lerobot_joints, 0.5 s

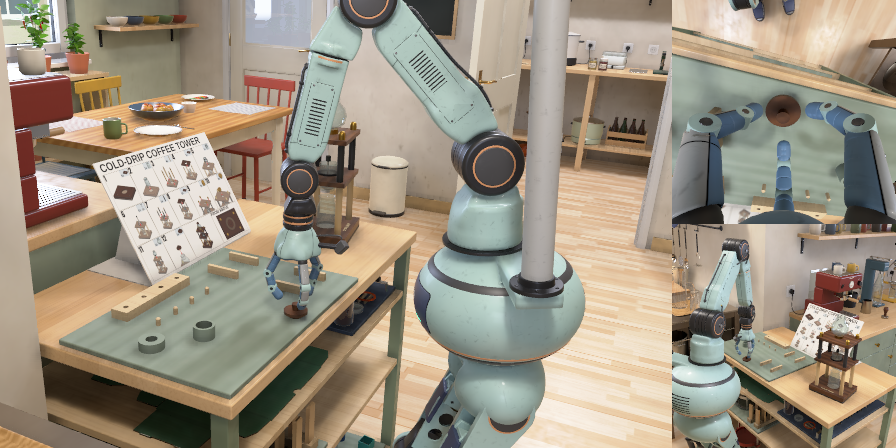R joints -3 30 132 -3 12 -44, 344 20 60, 0 -1 -100, 64 77 -1, 56, tips 0 -36 146, 31 18 147, -31 18 146. Torso joints 310. Base. Camera 257 1270 657, 1 -94 -33, -100 -3 4
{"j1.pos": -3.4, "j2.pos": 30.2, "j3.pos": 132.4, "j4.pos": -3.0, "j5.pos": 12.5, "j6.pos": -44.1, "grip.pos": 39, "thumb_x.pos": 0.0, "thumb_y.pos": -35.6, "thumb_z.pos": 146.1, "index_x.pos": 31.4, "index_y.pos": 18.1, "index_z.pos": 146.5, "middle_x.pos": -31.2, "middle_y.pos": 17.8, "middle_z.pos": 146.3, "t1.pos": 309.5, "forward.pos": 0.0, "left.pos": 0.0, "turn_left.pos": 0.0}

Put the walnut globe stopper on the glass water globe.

{"j1.pos": -2.9, "j2.pos": 33.2, "j3.pos": 131.9, "j4.pos": -1.3, "j5.pos": 9.7, "j6.pos": -46.1, "grip.pos": 16, "thumb_x.pos": 0.0, "thumb_y.pos": -18.6, "thumb_z.pos": 143.6, "index_x.pos": 12.9, "index_y.pos": 7.5, "index_z.pos": 141.9, "middle_x.pos": -12.8, "middle_y.pos": 7.8, "middle_z.pos": 141.8, "t1.pos": 309.4, "forward.pos": 0.0, "left.pos": 0.1, "turn_left.pos": 0.0}
